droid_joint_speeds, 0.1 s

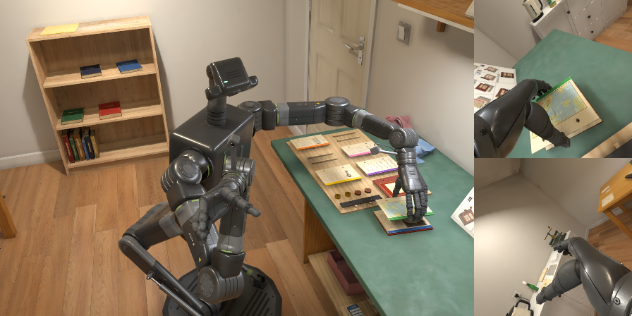R joints 61 33 -3 137 128 113 -84, 381 -480 390, 78 -62 4, -62 -78 0, 96, tips 15 -12 123, 21 106 124, 4 106 125, -13 107 122, -28 104 102. L joints 97 38 -85 69 106 -59 -27, 642 167 57, -3 -4 -100, -58 81 -2, 96, tips 15 14 122, 21 -109 122, 4 -108 124, -13 -109 120, -28 -101 104. Torso joints 180. Base. Camera 758 -1066 955, -44 74 -51, 88 48 -6

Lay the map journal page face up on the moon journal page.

[0.00, 0.00, 0.00, 0.00, 0.00, 0.00, 0.00, 0.00, 0.000, 0.000, 0.000, 0.000, 0.000, 0.000, 0.000, 0.000, 0.000, 0.000, 0.000, 0.000, 0.000, 0.000, 0.000, -0.02, 0.00, 0.00, -0.01, -0.01, 0.01, -0.01, 0.03, 0.000, 0.000, 0.000, 0.000, 0.000, 0.000, 0.000, 0.000, 0.000, 0.000, 0.000, 0.000, 0.000, 0.000, 0.000, 0.000, 0.000, 0.000, 0.00]
